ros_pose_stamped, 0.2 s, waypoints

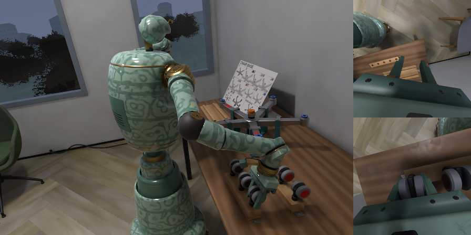R 60 -626 72, -32 16 -93, 44 90 0, 47. L 444 436 303, 1 0 -100, 82 57 1, 42. Base. Camera -489 -1058 737, 49 77 -41, 81 -58 -13
right_pose: {position: {x: 0.0602, y: -0.6263, z: 0.0724}, orientation: {x: -0.223, y: -0.958, z: -0.041, w: 0.178}}
right_gripper: {position: 0.0465}
left_pose: {position: {x: 0.4437, y: 0.4358, z: 0.3027}, orientation: {x: 0.461, y: 0.887, z: 0.002, w: 0.004}}
left_gripper: {position: 0.0417}
base: {forward: 0.0000, left: 0.0000, turn_left: 0.000}

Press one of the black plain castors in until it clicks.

right_pose: {position: {x: 0.0604, y: -0.6264, z: 0.0941}, orientation: {x: -0.223, y: -0.957, z: -0.042, w: 0.179}}
right_gripper: {position: 0.0365}
left_pose: {position: {x: 0.4437, y: 0.4361, z: 0.3025}, orientation: {x: 0.462, y: 0.887, z: 0.002, w: 0.005}}
